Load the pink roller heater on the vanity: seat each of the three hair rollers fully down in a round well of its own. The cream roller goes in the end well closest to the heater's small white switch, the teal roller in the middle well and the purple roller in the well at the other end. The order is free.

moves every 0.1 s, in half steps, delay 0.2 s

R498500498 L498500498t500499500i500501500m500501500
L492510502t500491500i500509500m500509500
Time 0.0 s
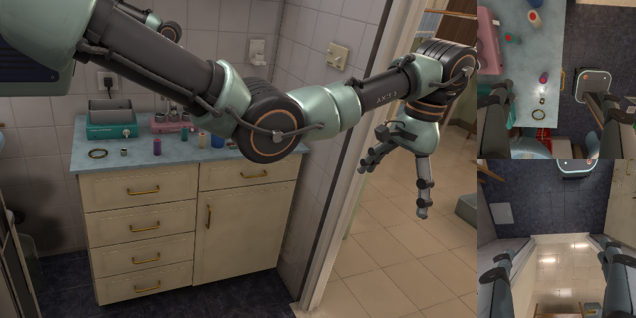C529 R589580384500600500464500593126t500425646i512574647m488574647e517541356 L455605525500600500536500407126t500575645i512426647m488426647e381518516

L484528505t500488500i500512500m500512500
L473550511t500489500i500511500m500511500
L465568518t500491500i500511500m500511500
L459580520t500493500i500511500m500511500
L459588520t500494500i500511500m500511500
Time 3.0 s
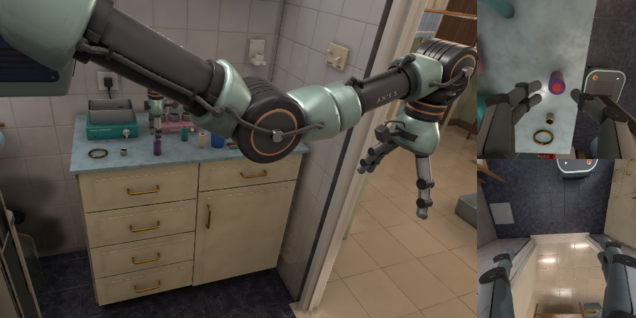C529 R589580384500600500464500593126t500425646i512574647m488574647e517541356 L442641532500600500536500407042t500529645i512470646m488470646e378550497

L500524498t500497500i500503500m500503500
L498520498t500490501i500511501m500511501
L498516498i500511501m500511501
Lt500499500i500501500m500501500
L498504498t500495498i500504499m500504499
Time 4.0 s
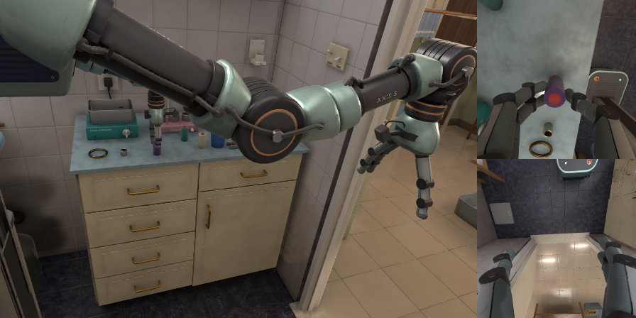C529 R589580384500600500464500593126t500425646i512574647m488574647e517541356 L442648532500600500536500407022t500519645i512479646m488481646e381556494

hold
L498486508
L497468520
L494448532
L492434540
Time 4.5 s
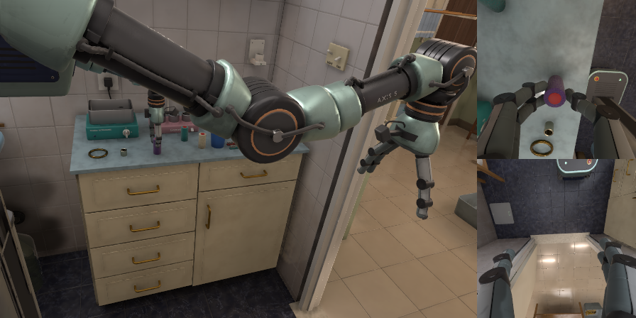C529 R589580384500600500464500593126t500425646i512574647m488574647e517541356 L442644534500600500536500407023t500520645i512479646m488480646e380553496

L490420548
L490416552
L489418554
L489420558
L489424562
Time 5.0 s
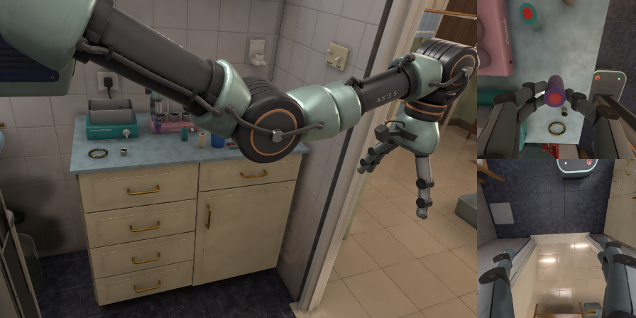C529 R589580384500600500464500593126t500425646i512574647m488574647e517541356 L439622548500600500536500407023t500520645i512479646m488480646e378532510

L489426566
L487432569
L486432573
L484436573
L484436573
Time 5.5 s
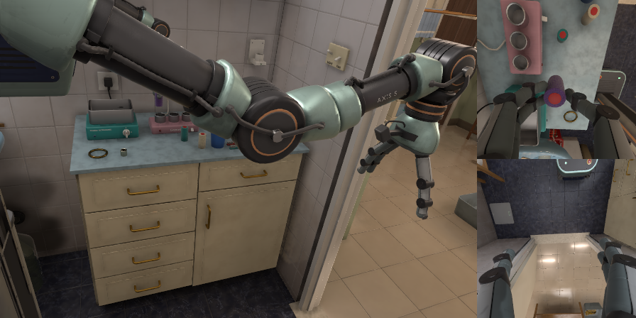C529 R589580384500600500464500593126t500425646i512574647m488574647e517541356 L437603567500600500536500407023t500520645i512479646m488480646e383513517

L487440569t500492497m500506498
L487444561t500490496i500510497m500507498
L489452554t500488496i500511497m500508498
L492458546
L494468534t500489496
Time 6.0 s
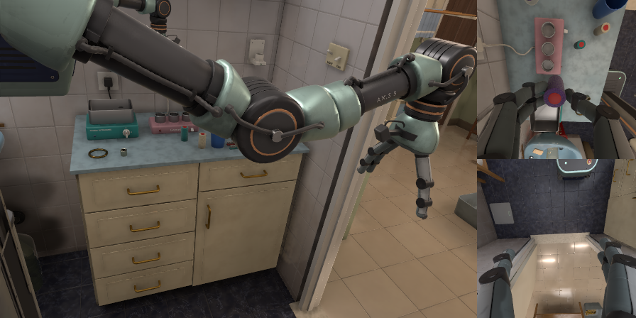C529 R589580385500600500464500593126t500425646i512574647m488574647e517541356 L434590583500600499536499407022t500519645i512479646m488481646e390523517

L495478522t500490497i500510497m500507498
L497488512t500493498i500508498m500505499
hold
hold
Lm500505498
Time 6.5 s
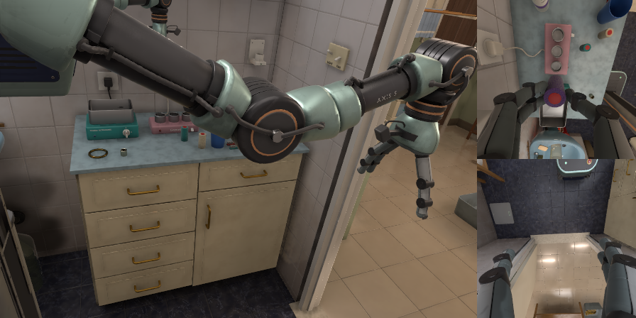C529 R589580384500600500464500593126t500425646i512574647m488574647e517541356 L433585589500600499536499407023t500520645i512479646m488481646e398525518

hold
hold
R498502498 L498502496
R498510498e500510500 L498510496e496508500
R498524498e500524500 L498522498e498522500
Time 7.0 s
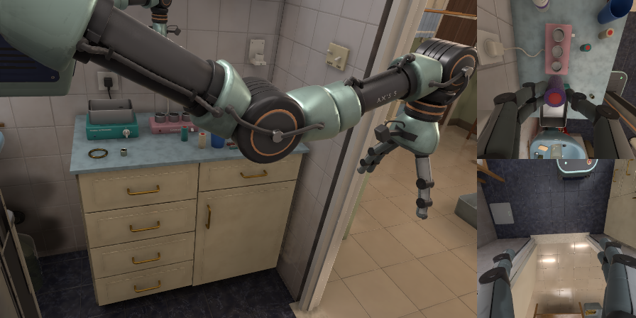C529 R589580384500600500464500593126t500425646i512574647m488574647e517541356 L433585589500600500536500407023t500520645i512479647m488481646e397525518

R498538498e500538500 L498536498e500538500
R500548498e500544500 L498548498e502546500
R500558498e498548500 L498556498e502550498
R498554496e498546498 L498554498e502548498
R496546496e500544500 L498544496e500544500
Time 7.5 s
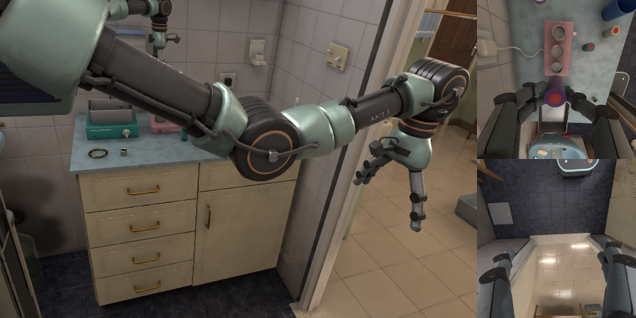C529 R589590385500600500464500593126t500425646i512574647m488574647e517551356 L433595589500600500536500407023t500520645i512479647m488481646e397535518

R498542498e500542500 L498542496e500542500
R498540498e500542500 L498538498e500542500
R498542498e500542500 L500542498e500544500
R498544498e500544500 L500544498e500544500
R498546498e500544500 L498544498e500544500
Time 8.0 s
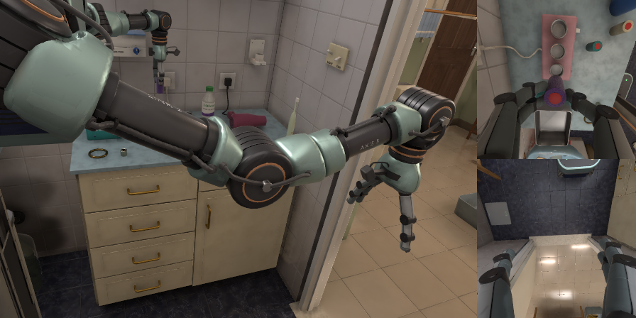C529 R589603384500600500464500593126t500425646i512574647m488574647e517562356 L433608589500600500536500407023t500520645i512479647m488481646e397546518

R498544498e500544500 L498542498e500544500
R498544498e500542500 L498542498e500542500
R498538498e502540500 L498538496e498540500
R500526498e502534500 L498524498e496532502
R500512498 L498510498
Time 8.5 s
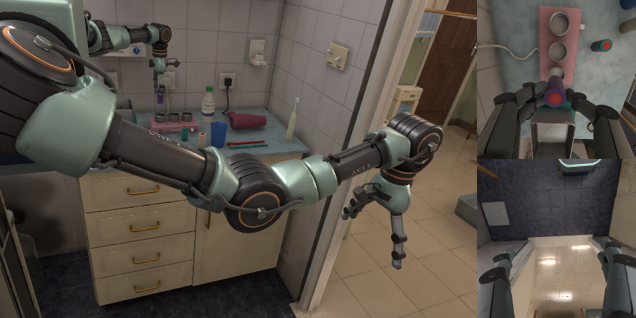C529 R589613384500600500464500593126t500425646i512574647m488574647e517574356 L433618589500600500536500407023t500520645i512479647m488481646e397558518

hold
hold
hold
hold
L500516496
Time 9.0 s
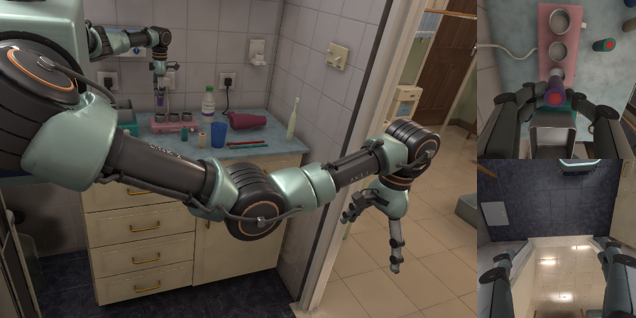C529 R589614385500600500464500593126t500425646i512574647m488574647e517576356 L433619589500600500536500407023t500520645i512479647m488481646e397560518

L498530494
L498540494
L498542494
L500542496
L498538498
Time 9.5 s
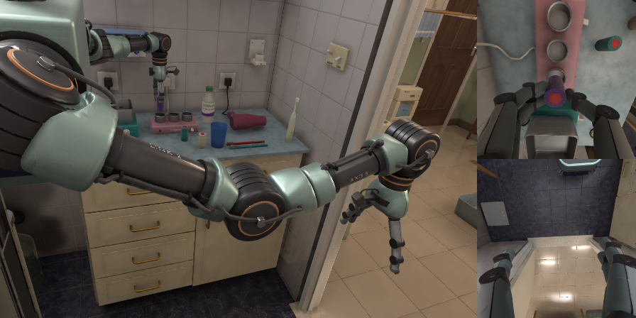C529 R589615385500600500464500593126t500425646i512574647m488574647e517576356 L433627588500600500536500407023t500520645i512479647m488481646e398563517

L500532498
L498526496
L498522496
L498518498
L500514498
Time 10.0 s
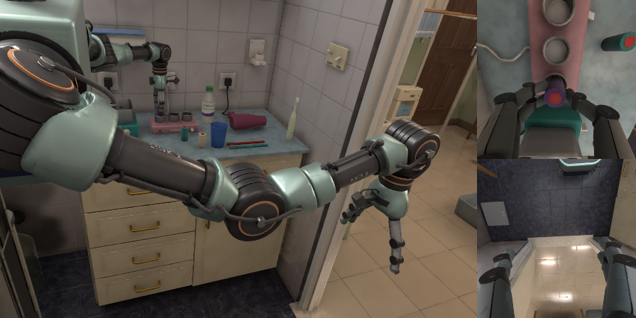C529 R589615385500600500464500593126t500425646i512574647m488574647e517576356 L433635588500600500536500407023t500520645i512479647m488481646e401567516

L500510498
L498506498
Lt500490497
Lt500489496i500509497m500506498
Lt500488495i500510496m500507498
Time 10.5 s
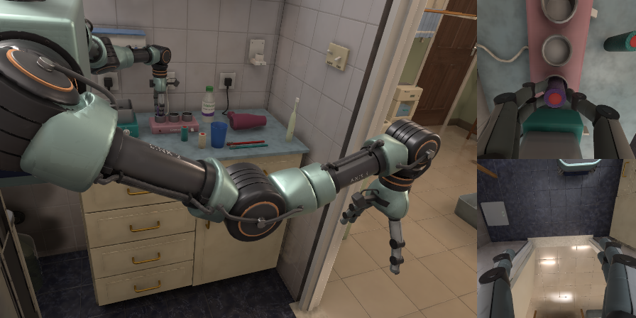C529 R589615384500600500464500593126t500425646i512574647m488574647e517576356 L433637588500600500536500407022t500519645i512479646m488481646e402568516

Lt500491497i500508498m500505499
R498500498 Lt500497499i500503499m500502499
L496502498t500501500i500499500m500499500
Lt500503500i500498500m500498500
L498500498t500504500i500497500m500497500
Lt500504500i500496500m500495500
L498494498t500510500i500491500m500491500
L498482498i500493500
L498468498
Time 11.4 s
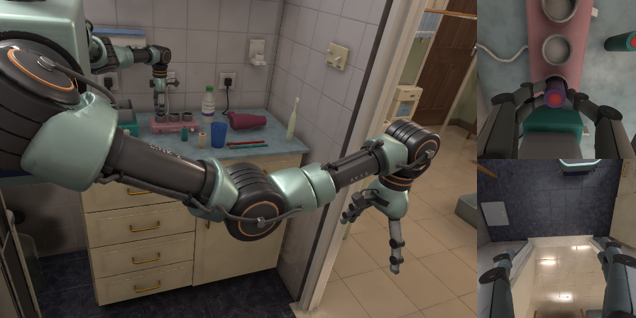C529 R589615384500600500464500593126t500425646i512574647m488574647e517576356 L433637588500600500536500407031t500524645i512475646m488477646e402567516

L502448496m500497500
L506432492
L527430477
L548438462
L564450453
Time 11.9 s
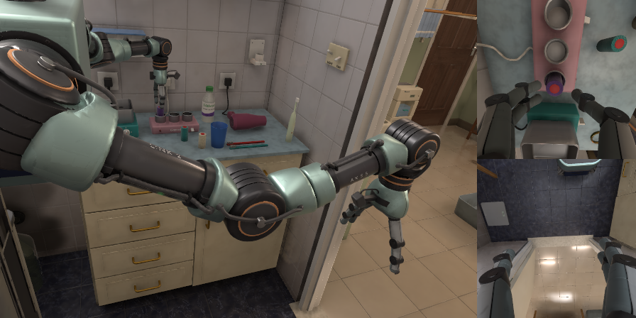C529 R589615384500600500464500593126t500425646i512574647m488574647e517576356 L435623586500600500536500407046t500532645i512469646m488470646e396561517

L570458449
L571470447
L570476449
L562486455
L552492462
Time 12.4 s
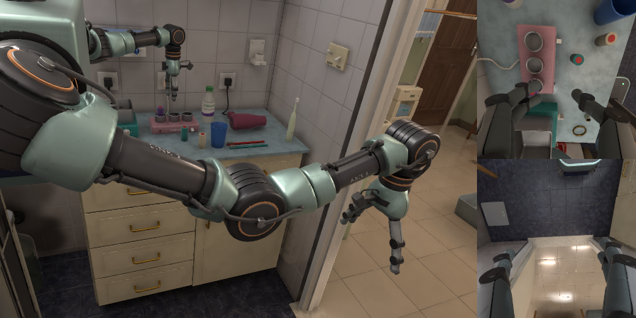C529 R589615384500600500464500593126t500425646i512574647m488574647e517576356 L452613575500600500536500407046t500532645i512469646m488470646e399563517

L537498472
L525500479
L513500487
hold
hold
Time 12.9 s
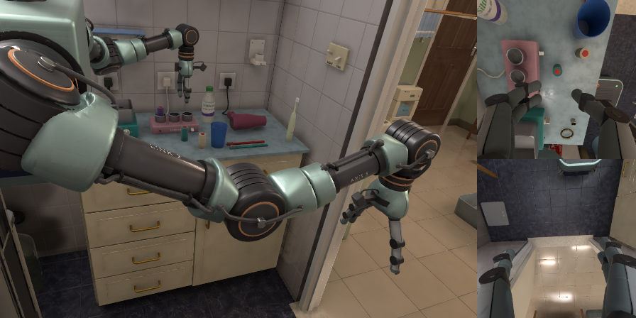C529 R589615384500600500464500593126t500425646i512574647m488574647e517576356 L463611568500600500536500407046t500532645i512469646m488470646e405568516

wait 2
R498506498 L498504498
R498516498e500516500 L498516498e500516500
R498532498e500532500 L498532498e500534500
R498546500e500544500 L498546498e500546500
R500554500e498546500 L500554500e500548498
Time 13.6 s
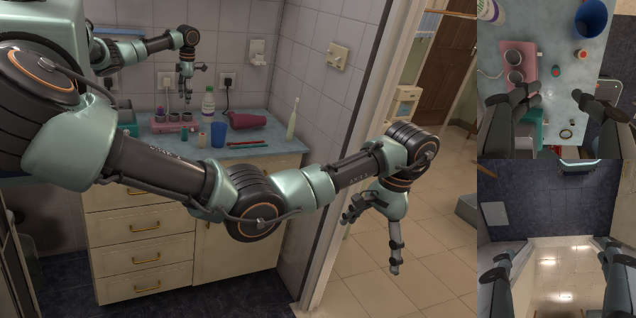C529 R589618384500600500464500593126t500425646i512574647m488574647e517580356 L463615567500600500536500407046t500532645i512469646m488470646e405572515

R498554498e498546500 L500552498e500546498
R498546498e500544500 L498546498e500544500
R498542498e500542500 L498540498e500542500
R498542498e500542500 L498540498e500542500
R498542498e500542500 L498542498e500542500
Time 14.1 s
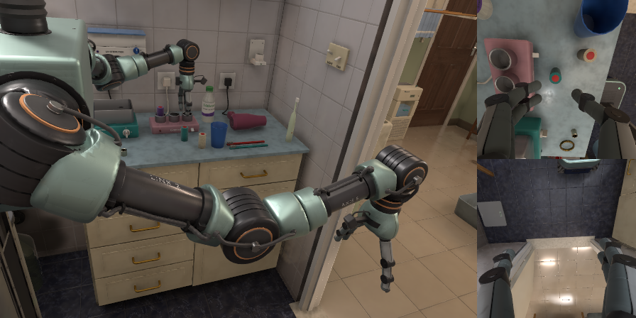C529 R589630384500600500464500593126t500425646i512574647m488574647e517591356 L463627567500600500536500407046t500532645i512469646m488470646e405584515

R498534498e502538500 L498536498e500540502
R498522498e502530500 L498522498e500530502
hold
hold
hold
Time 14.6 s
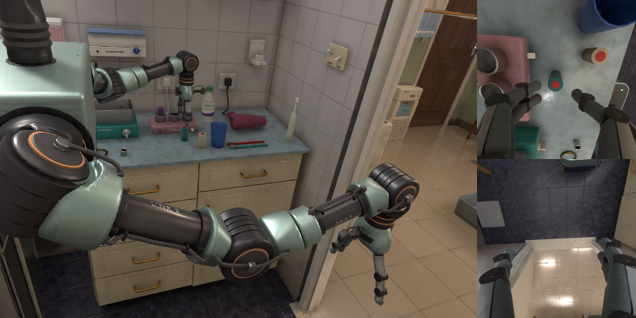C529 R589638384500600500464500593126t500425646i512574647m488574647e517600356 L463635567500600500536500407046t500532645i512469646m488470646e405592516

hold
hold
L498514500t500499500i500501500
L498528500t500495500i500504500m500503500
L496538498t500499500i500501500m500501500
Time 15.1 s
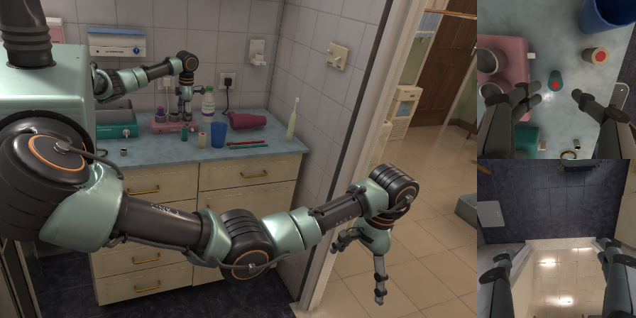C529 R589638384500600500464500593126t500425646i512574647m488574647e517600356 L463636567500600500536500407046t500532645i512469646m488470646e405592515

L496538498t500494499i500505499m500505500
L498536498t500501500i500500501m500500501
L498532498t500497500i500503500m500503500
L498524498t500491501i500510501m500510501
L498516498t500498500i500502500m500502500
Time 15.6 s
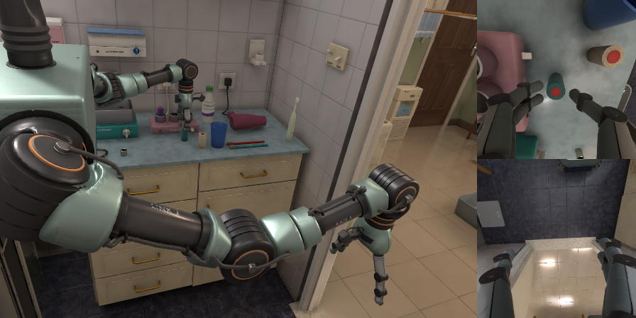C529 R589638384500600500464500593126t500425646i512574647m488574647e517600356 L463645567500600500536500407039t500528645i512472646m488472646e405596514

Lt500499500i500502500m500502500
L500504498t500498500i500502500m500502500
Lt500493499i500506499m500506499
Lt500498500i500504500m500503500
Li500501500
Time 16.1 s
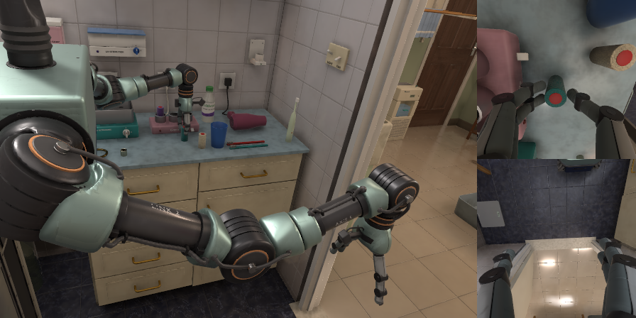C529 R589638384500600500464500593126t500425646i512574647m488574647e517600356 L463648567500600500536500407029t500524645i512477647m488477647e405597513

Lt500496499i500504499m500503499
Lt500490497i500508498m500507498
Lt500487496i500510497m500509497
L496496500
L494482506t500488496i500510497m500510497
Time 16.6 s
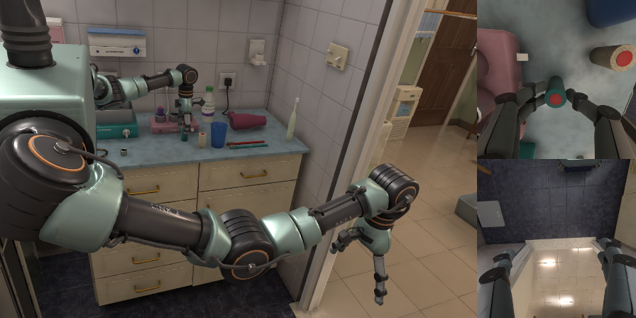C529 R589638384500600500464500593126t500425646i512574647m488574647e517600356 L463648567500600500536500407023t500520645i512480647m488481646e405597513

L489464514i500511497
L483442525t500492498i500508498m500507499
L476420533
L474408539m500506498
L472406543i500507498
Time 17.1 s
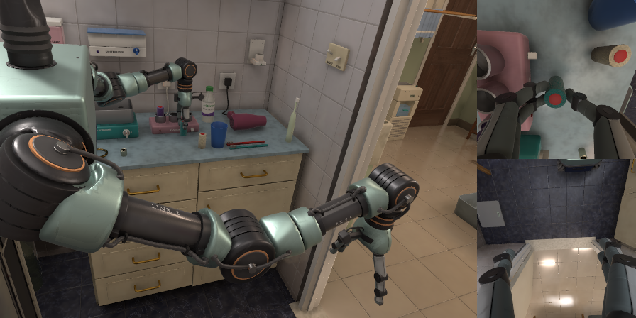C529 R589638384500600500464500593126t500425646i512574647m488574647e517600356 L461638572500600500536500407023t500520645i512480647m488481647e406591516

L465420552
L459438562
L461472560t500491496
L465500552t500489496i500509497m500508498
L474510539t500488496i500510497
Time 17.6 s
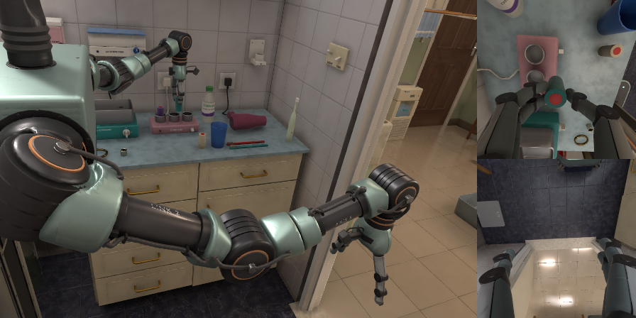C529 R589638384500600500464500593126t500425646i512574647m488574647e517600356 L452618586500600499536499407023t500521645i512480647m488481646e415580520

L481508527m500509497
L489504514t500488496
Lt500490496i500509497m500508497
Lt500492497i500507497m500506498
hold
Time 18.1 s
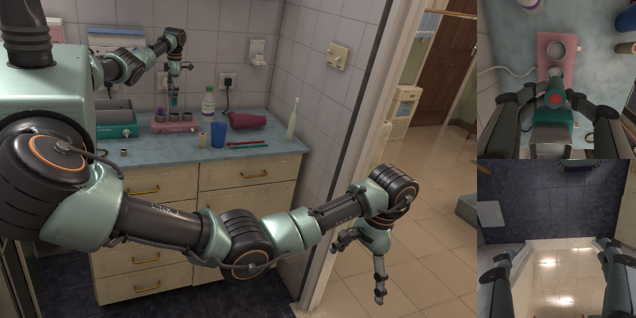C529 R589638384500600500464500593126t500425646i512574647m488574647e517600356 L447619594500600499536499407022t500520645i512480647m488481646e421575520

hold
L500514498i500507498
L502528498
L502540500
L500544500
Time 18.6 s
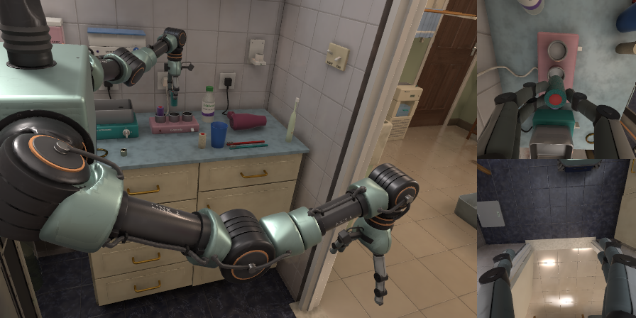C529 R589638384500600500464500593126t500425646i512574647m488574647e517600356 L447621594500600500536500407023t500520645i512480646m488481646e421576520

L498544500
L498536498
L498530496
L498526498
L498520498
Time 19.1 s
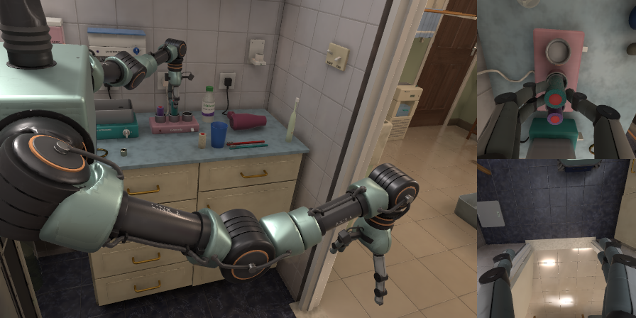C529 R589638384500600500464500593126t500425646i512574647m488574647e517600356 L447632594500600500536500407023t500520645i512480646m488481646e421579519

L500516498
L500514498
L498510498
L498506498
Lt500490497i500508498m500507498
